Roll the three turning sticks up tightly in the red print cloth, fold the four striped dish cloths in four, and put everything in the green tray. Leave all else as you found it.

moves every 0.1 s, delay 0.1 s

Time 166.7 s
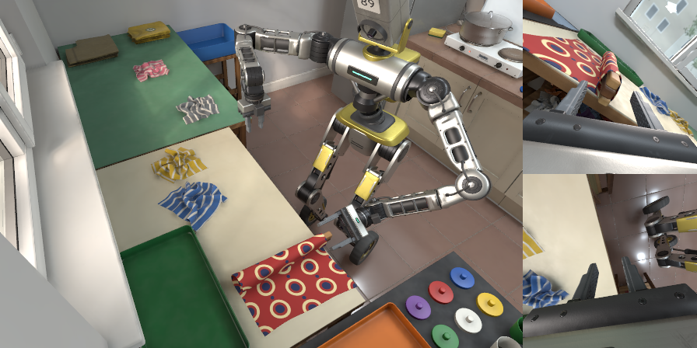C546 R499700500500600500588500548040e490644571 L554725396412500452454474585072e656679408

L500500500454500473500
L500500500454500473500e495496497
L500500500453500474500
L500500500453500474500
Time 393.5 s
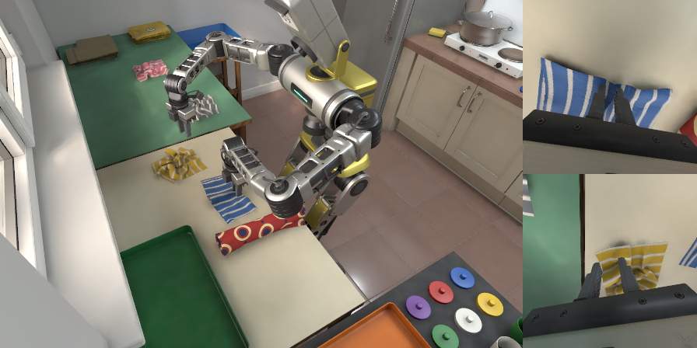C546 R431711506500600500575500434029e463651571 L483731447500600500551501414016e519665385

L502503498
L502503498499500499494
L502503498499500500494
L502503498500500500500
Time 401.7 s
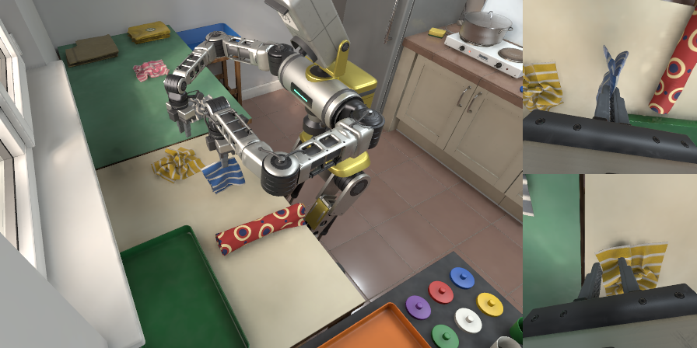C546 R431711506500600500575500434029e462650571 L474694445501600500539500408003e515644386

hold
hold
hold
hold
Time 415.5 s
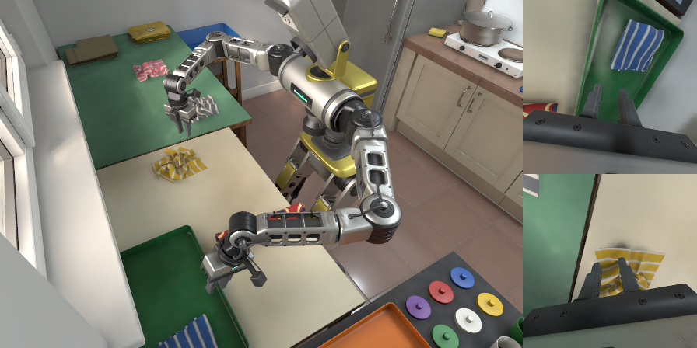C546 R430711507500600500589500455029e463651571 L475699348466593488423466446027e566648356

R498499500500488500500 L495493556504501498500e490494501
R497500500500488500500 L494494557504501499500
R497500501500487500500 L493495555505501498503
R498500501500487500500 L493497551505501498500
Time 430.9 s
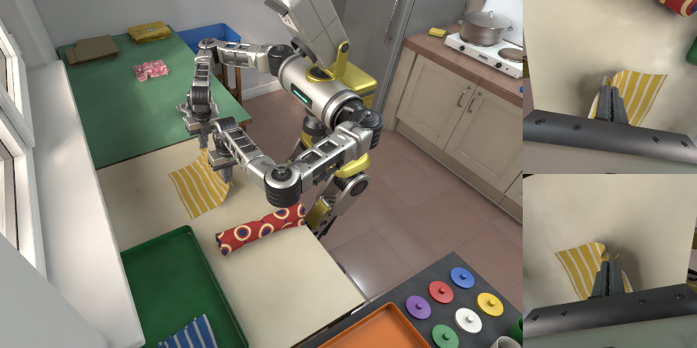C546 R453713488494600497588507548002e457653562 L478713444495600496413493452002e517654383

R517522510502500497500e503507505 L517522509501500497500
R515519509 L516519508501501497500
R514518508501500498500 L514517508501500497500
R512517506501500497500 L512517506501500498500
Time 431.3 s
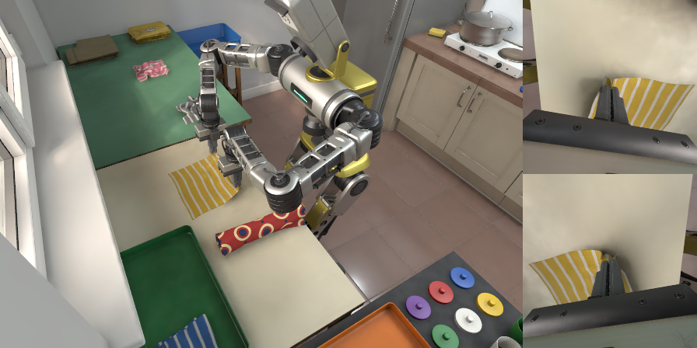C546 R460722492497600499588503548002e459656564 L485722447498600498412498452002e518659384

R506516504501500498500 L507517504501500498500
R502516501501500499500 L502516501
R499514499 L499514499
R498511499 L499511498
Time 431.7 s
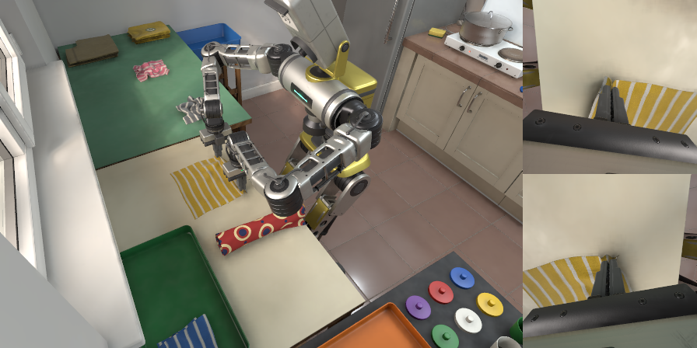C546 R463729493500600500588500548002e459659563 L487729449500600499412500452002e518663385

R500507501 L501508499
R502503502500500500507 L502504501500500500510
R503502502 L503501502500500500507
R503502502500500500507 L504501502500500499509
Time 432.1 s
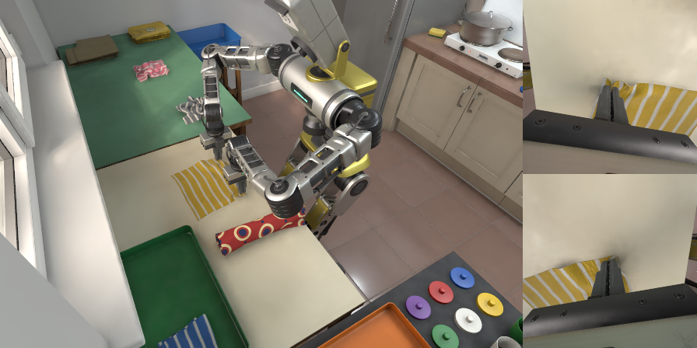C546 R463732493500600500588500548009e459660563 L487732449500600500412500452012e519664385

R503502503 L503501501
R504502503500500500506 L503501501500500500507
R504501502 L504501502
R504501502501500499506 L504501502500500499505
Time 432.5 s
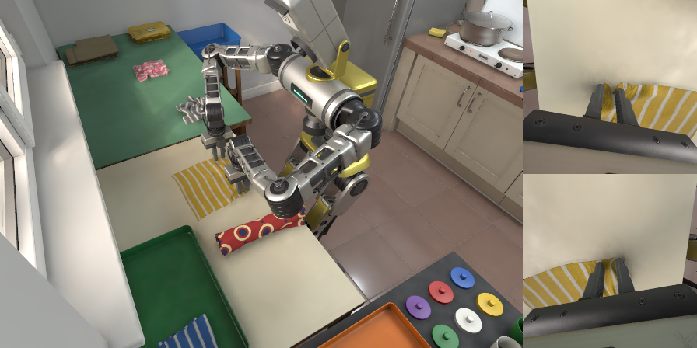C546 R464731494499600499588501548020e460660564 L489732449500600500412500452021e519665385

R504502502 L504501502
R504502502500500500506 L503501502500500500506
R504501502 L503501502
R503500502 L502500501
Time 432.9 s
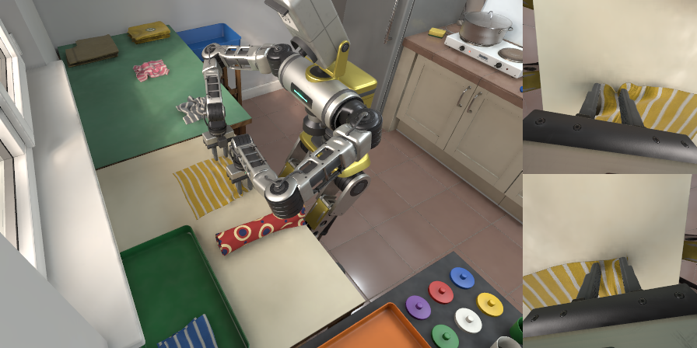C546 R465732494500600500588500548032e460660564 L490732450500600499412500452032e519665385

R501496502 L501495500e499494499
R500489501 L500488499
R495481498 L496481497
R489477495 L490477494
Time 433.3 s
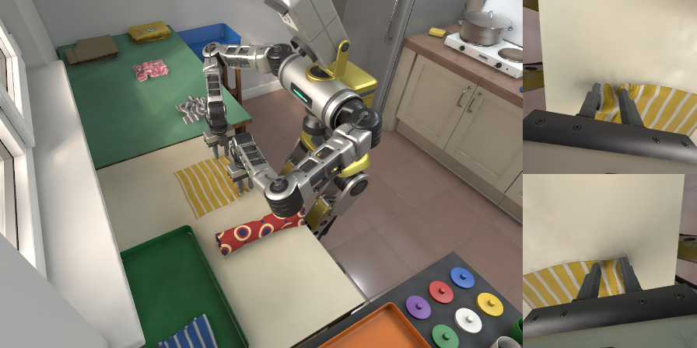C546 R466728495500600500588500548032e460658565 L491728450500600499412500452032e518662384

R480479490 L482480489
R474486487 L475486484
R468493484 L469493480
R464498482 L466498479
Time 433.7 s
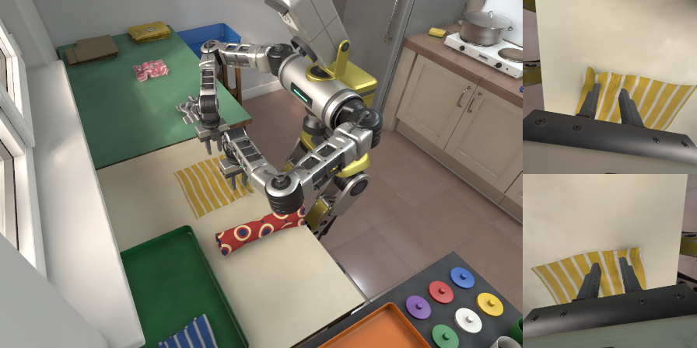C546 R457721491500600500588500548032e457656561 L482721445500600500412500452032e518658383

R468501484e492499483 L470501481
R476501488e494498487 L477501486500500500500
R487500493e497499493 L488500493
Re499500498 L496500498
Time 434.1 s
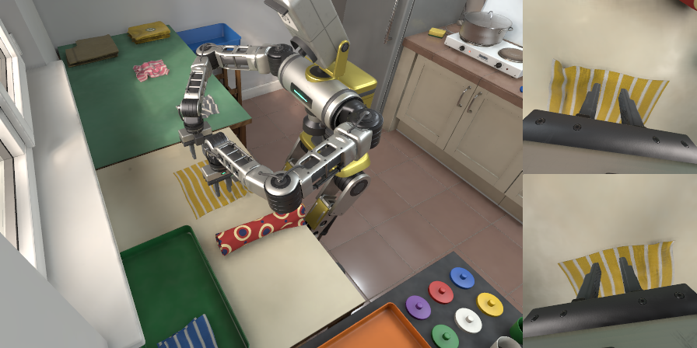C546 R444721485500600500588500548032e454656555 L470721438501600500413500452032e517657384

R500501500
hold
R501501501 L501501500
R506506503 L506506501
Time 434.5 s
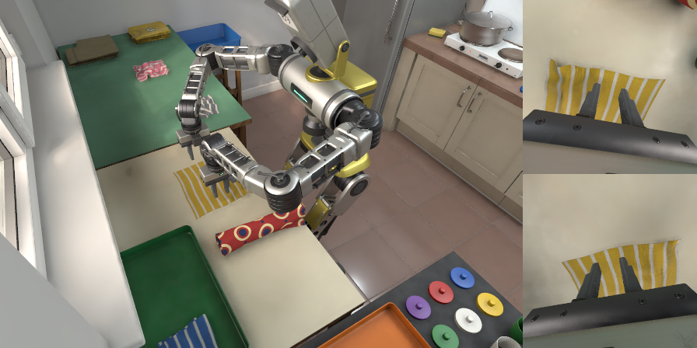C546 R444721484500600500588500548032e454656555 L470721438500600500412500452032e518658384

R511512505 L511512501
R511516506 L512516501
R508517504 L510518500e503505498
R504517502 L505517500e502504499
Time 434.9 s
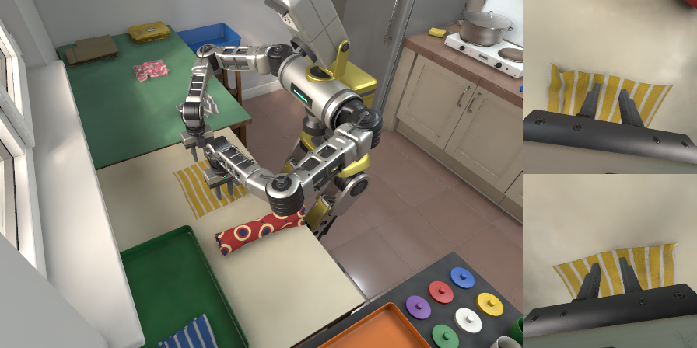C546 R448726486500600500588500548032e456658557 L474726438500600500412500452032e519660383

R501514501 L501513500e501506501
R500510500 L500509500
R500506500 L500506500
L500503500
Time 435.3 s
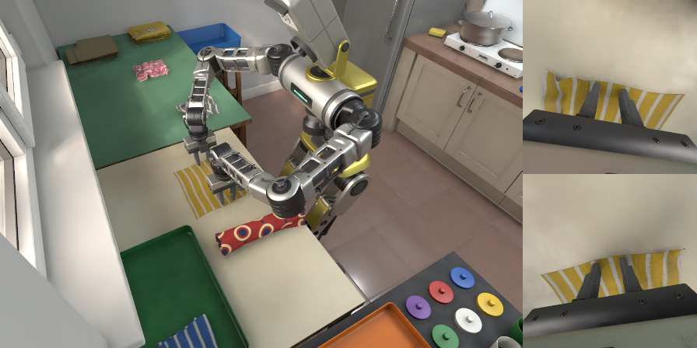C546 R448732487500600500588500548032e456660556 L475731438500600500413500452032e519662383

R500502500500500500495 L500502500500500500495
hold
R501502499500500500495 L501502499500500500497
hold
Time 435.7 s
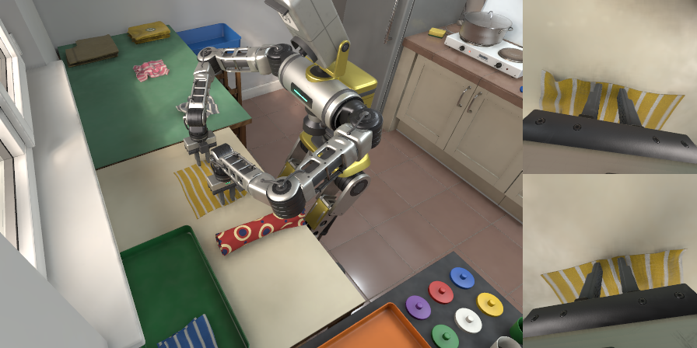C546 R448732486500600500588500548023e456660556 L475732438500600500413500452024e520662383

R501502499500500500496 L501502498500500499495
R501502499
R501502499500500500496 L501502498500500499496
R501502498 L502502498
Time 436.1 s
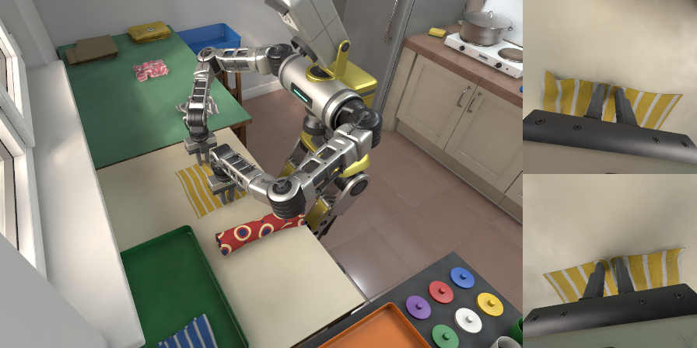C546 R449732486500600500588500548015e456660556 L475731437500600500412500452015e520662383

R501502498500500499496 L502502498500500500496
hold
R501502499500500500494 L501502498500500500494
R501502499500500500494 L501502498500500499494
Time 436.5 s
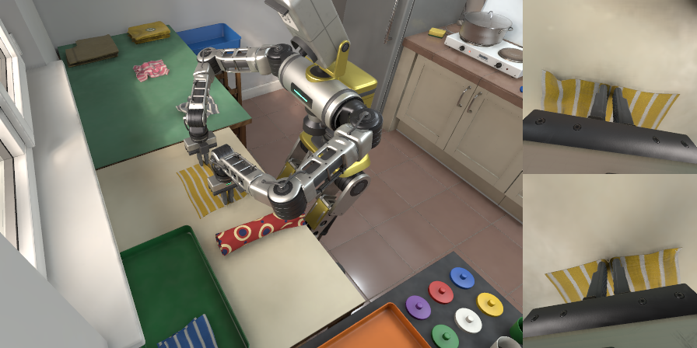C546 R449732486500600500588500548003e456660555 L475732437500600500412500452003e520662382

R501502499
R501502498 L501502498
hold
hold
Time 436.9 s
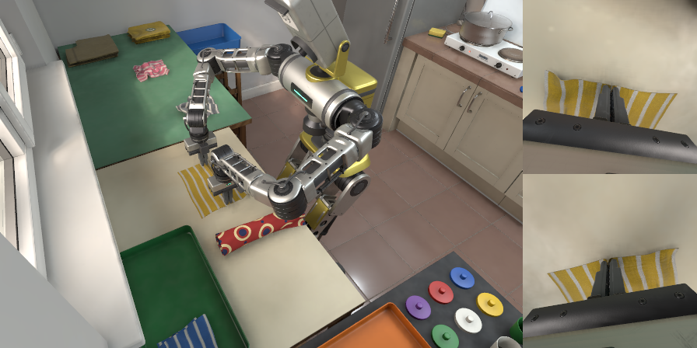C546 R449732485500600500588500548003e455660555 L476732436500600500412500452003e521662382

L501502499
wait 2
R499495499500500501500 L499495498499500501500
R498487498499500502500 L498487498499500502500
R496476497498500503500 L495476497499500503500
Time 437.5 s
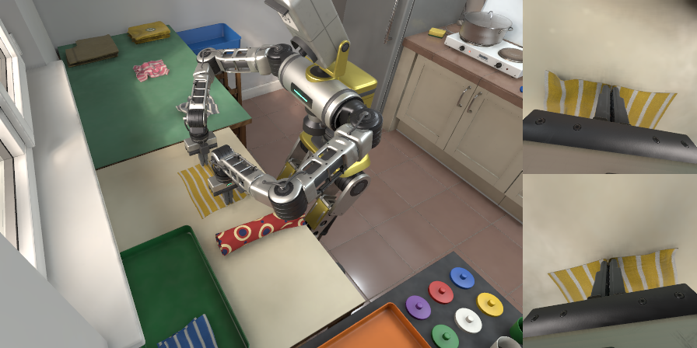C546 R449730485499600500588501548003e455660555 L475730436499600499412499452003e521661381

R494470496 L494470497498500502500
R492470495499500503500 L492470495498500503500
R489472493498500504500 L491473495498500503500
R486473492498500504500 L487474492498500504500
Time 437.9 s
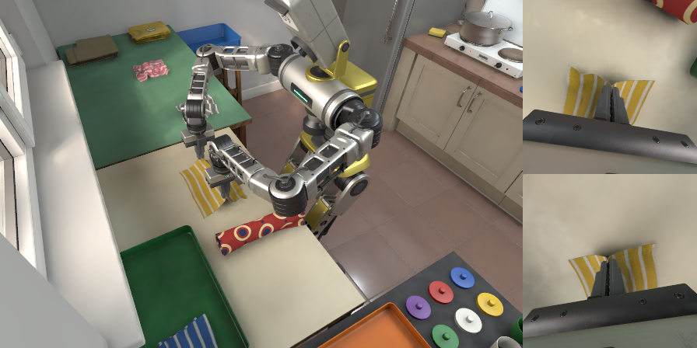C546 R446718483495600497588506548003e455655556 L473718434495600497413494452003e520655380

R482474489497500504500e497487496 L482474490497500505500
R479476487497500505500 L479476487497500505500
R476478485497500505500 L477478486497500505500
R475483485498500505500 L475483485497500505500
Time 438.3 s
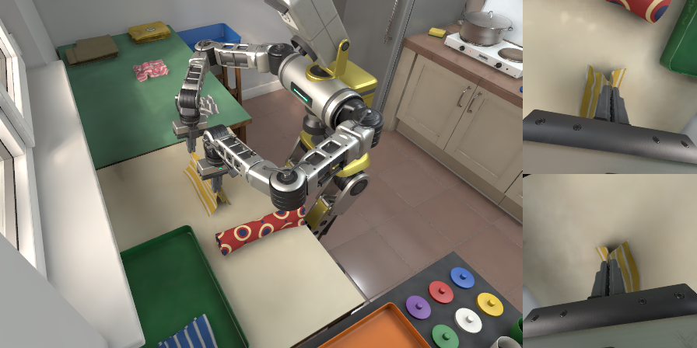C546 R438708478488599493587514547003e453651553 L465708430488599493413487452003e520649380

R474487485498500505500 L474487485497500505500
R472491484497500505500 L472491484498500504500
R469493483497500504500 L469493483498500503500e493493507
R468495483498500503500e495497481 L468495482498500503500
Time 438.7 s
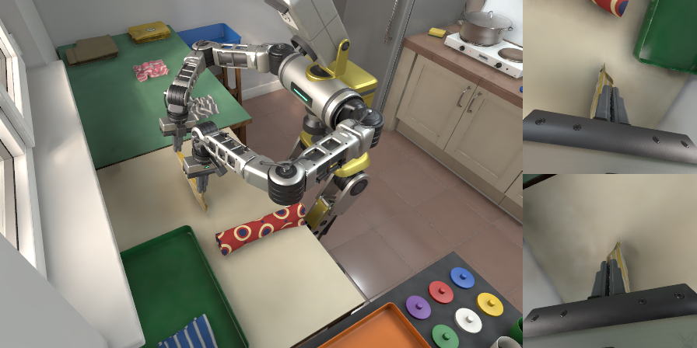C546 R426702471481598490586521547003e451650547 L453702423482598490414480453003e517646383

R469496483498500503500 L469496483498500504500
R476496486498500504500 L476497486498500504500
R483498490498500504500 L484499491498500503500
R491499495 L491499496
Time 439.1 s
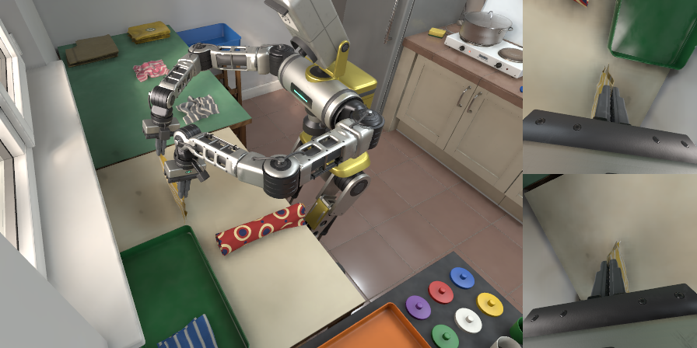C546 R415701465477597488585526546003e450649540 L442701417478597487415474453003e515645386

L497500498
L500500499500500501500
hold
hold
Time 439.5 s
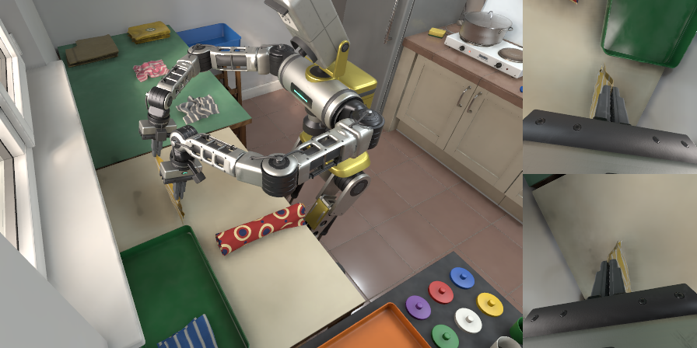C546 R413700464476596487584528546003e450649540 L440700416476596486416473454003e515645386

hold
hold
hold
hold
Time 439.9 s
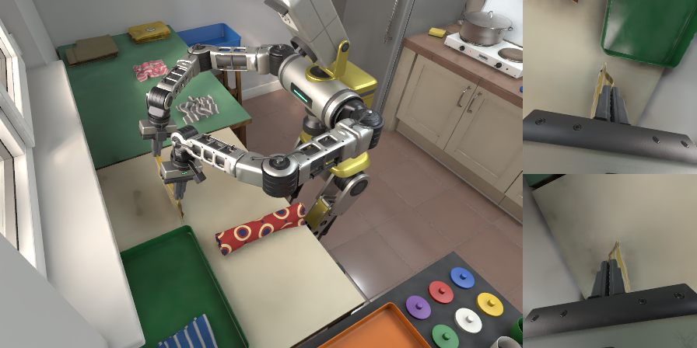C546 R413700464476596487584528546003e450649540 L440701416476596486416473454003e515645386

hold
hold
hold
hold
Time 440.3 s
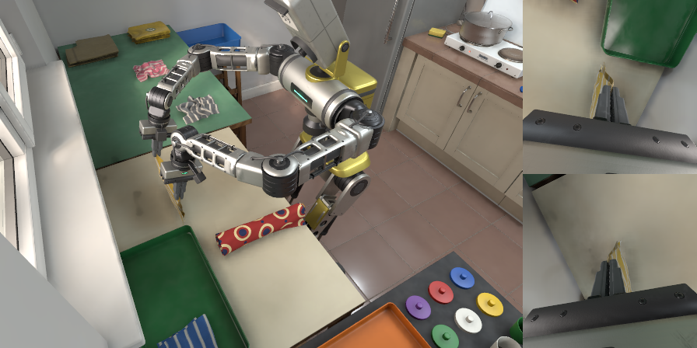C546 R413701464476596487584528546003e450649540 L440701416476596486416473454003e515645386

hold
R503504502499500502500 L503504502499500502500
R507508504498500504500 L507508504498500504500
R511510506497500505500 L511510507497500505500
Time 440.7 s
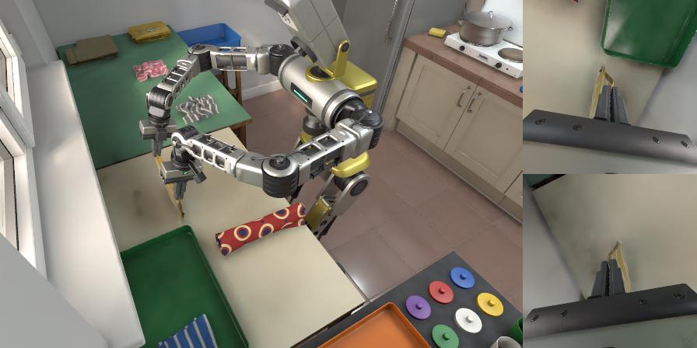C546 R414702465474596486584530546003e450650542 L441702416475596485416471454003e516646385

R514510508497500505500 L514509508497500505500
R516508509498500505500 L516508509497500504500
R518506510498500504500 L518506510498500504500
R519505510497500504500 L519505510498500504500
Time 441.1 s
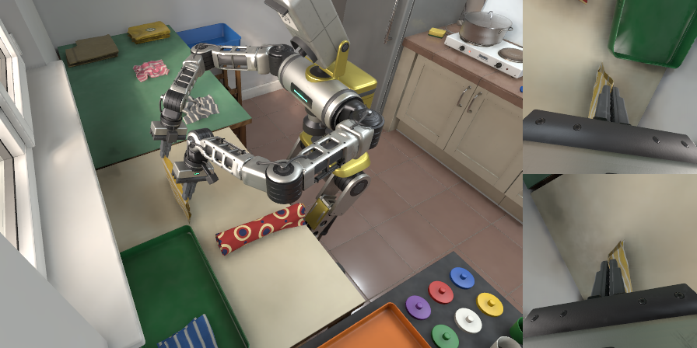C546 R420705468467593482581538545003e452652550 L447705420468593482419463455003e518647381

R520505511497500504500 L520505511498500504500
R519506511498500504500 L520506511497500504500e503499497
R519508511498500504500 L519507511497500505500
R518509510498500504500 L518509510498500504500
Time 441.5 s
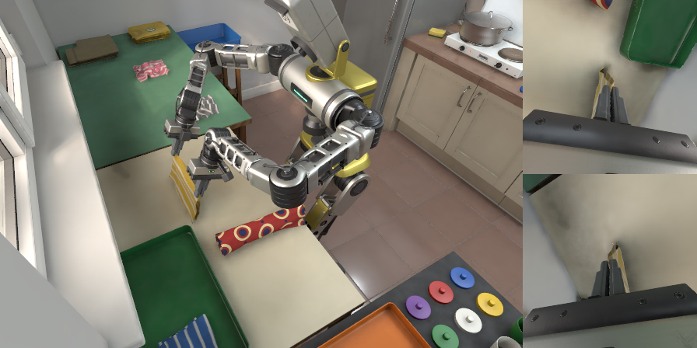C546 R429707473461590479579544543003e455653557 L456707424462590478421456457003e520648380

R517512510498500503500 L517512509499500503500
R515514509498500503500 L515514509498500503500
R515517508499500503500 L515516509498500503500
R515517508499500503500 L515517509498500503500
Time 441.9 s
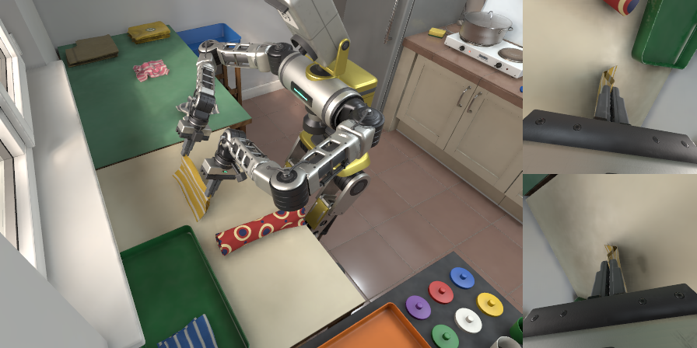C546 R436713477457587476576549541003e458656562 L463713428457587476424451458003e520652380

R515517508498500503500 L515517508498500502500
R514517508498500503500 L514517508498500502500
R513516507499500503500 L513516507499500503500
R512515507499500502500 L513515507499500503500e498509503
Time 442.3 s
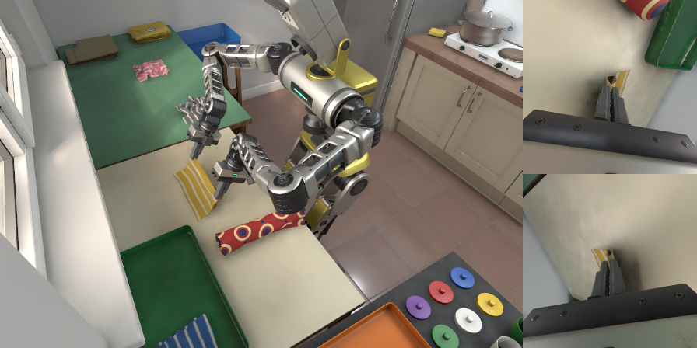C546 R442720480453584474574554540003e460660565 L469720432454585474426447459003e520657381

R513515508499500502500e503506505 L513515507499500502500e497508505
R512515508499500502500 L512514507499500502500
R512513506499500502500 L512513506499500502500
R509511505499500502500 L509511505498500502500
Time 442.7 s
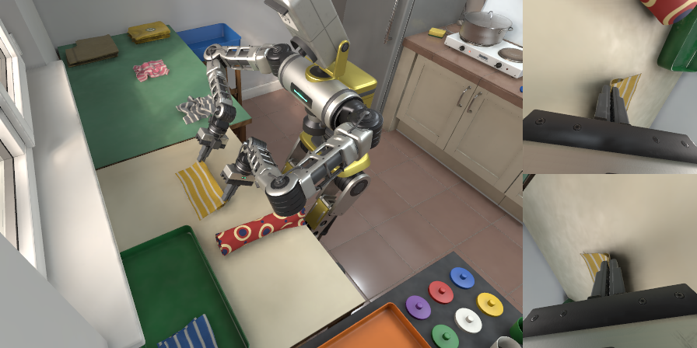C546 R447727483450582473572557540003e462663567 L474726435451583473428444460003e519661383

R506507503499500502500 L506508504
R503504502
hold
R500500500
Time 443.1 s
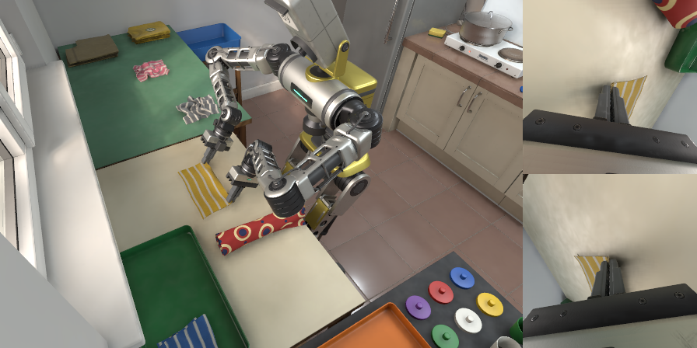C546 R450729484449581472571559539003e463664567 L477729436449581471429442461003e519663384

hold
R500500500500500500512 L500500500500500501512
R500499500
L501499500
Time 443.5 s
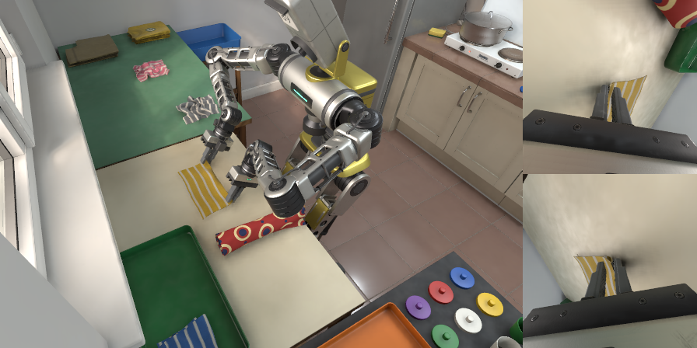C546 R450729484449581472571558539015e463664567 L477729436449581471429441461015e519663384

R501499500 L501499500
R501499501 L501499501
R501500501 L502500501
R501500501 L502499501
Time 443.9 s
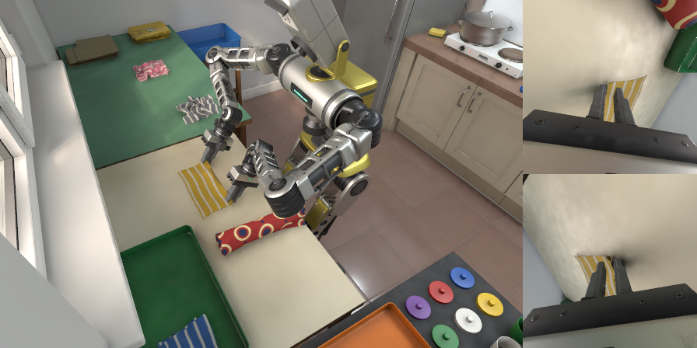C546 R450729485449581472571559539015e463664567 L477729436449581471429441461015e519663384

R504499502 L503499502
R506498503 L505498503
R508496504 L508496505
R509494505 L509494505
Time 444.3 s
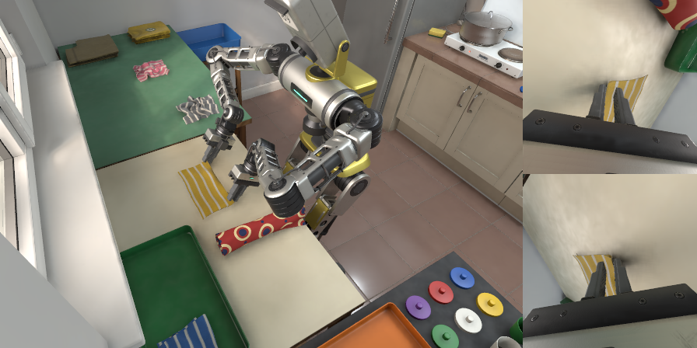C546 R453728486449581472571558539015e463664568 L479728437449581471429441461015e519663385

R509489505 L509489505
R507486504500500500503 L507486504501499499504
R502487504501501497500 L502487503504494498500
R498491504502502493503 L497490502508489497507
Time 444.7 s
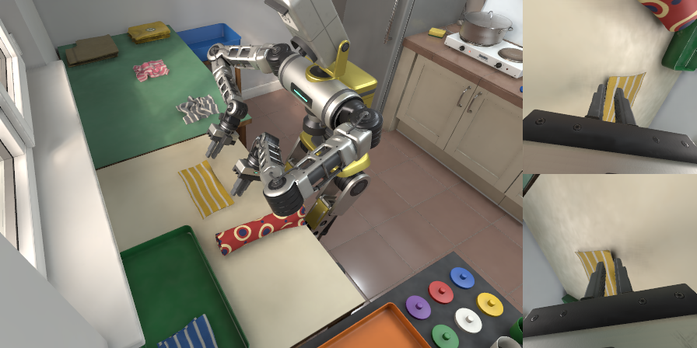C546 R455723488450582473572557539018e464662570 L482723439451582472430443457019e518662385

R495491506503503491500 L494490503511486496500
R493488508503503491500 L492488504512485496504
R491486510503503492500 L491486505511485497500
R491486511503503492503 L489487505511485497504e498497501
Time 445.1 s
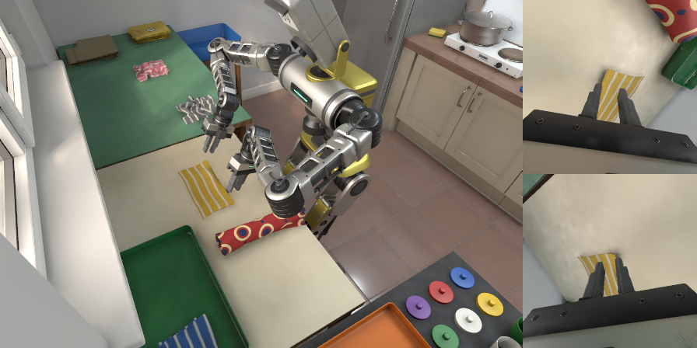C546 R453718491460589478581546538019e465656573 L479718441461589476439456434028e519663384

R492488511503503492500 L489491505511485496500
R493490510503503492500 L489495506510485497505
R494492511503503493500 L490499507508484497500
R493494512502504494500 L489501507506483497505
